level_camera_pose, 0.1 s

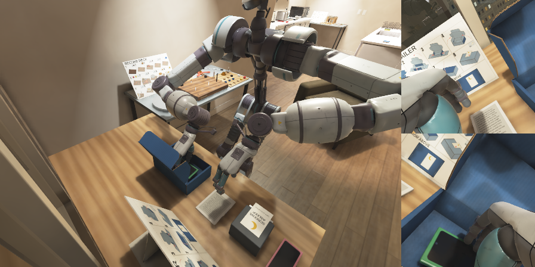R -59 701 651, -2 100 1, -69 -1 -73, 44, tips 19 28 152, 31 96 155, 6 88 151. L 126 597 469, -1 100 0, 69 0 72, 73, tips 22 -11 153, 30 -104 155, 6 -105 155. Base. Camera 751, 2 62 79, 100 -4 0
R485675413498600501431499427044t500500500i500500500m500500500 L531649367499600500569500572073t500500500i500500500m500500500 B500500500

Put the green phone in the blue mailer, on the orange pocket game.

R485675413498600501431499427029t504519496i499481495m500504501 L532649367499600500569500572073
